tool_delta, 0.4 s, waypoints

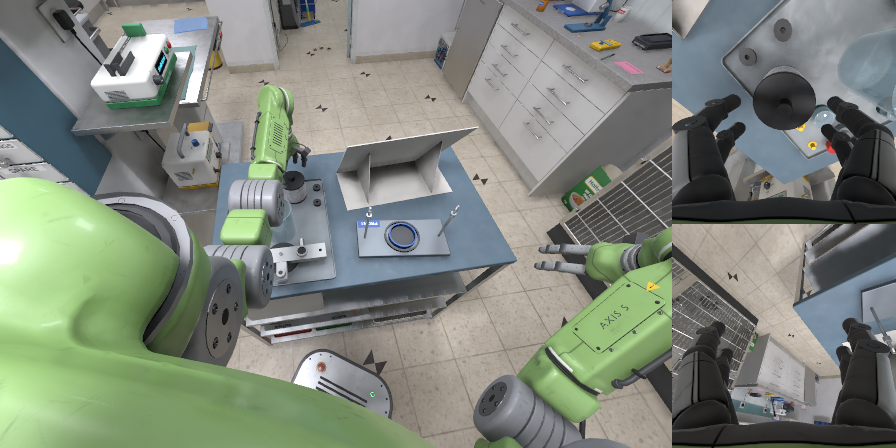R 509 492 204, 31 90 31, -89 15 44, 126, tips 18 -74 147, 18 74 147, -18 74 147, -18 -74 147. L -157 645 624, 0 100 0, -48 0 -88, 96, tips 19 56 147, 18 -56 146, -18 -56 146, -18 56 147. Base. Head 24 57. Camera 773, 0 84 54, 100 0 0

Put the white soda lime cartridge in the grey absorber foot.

R500500500t500500500r500500500 L501500541500500500499t500501500i500500500m500500500r500500500
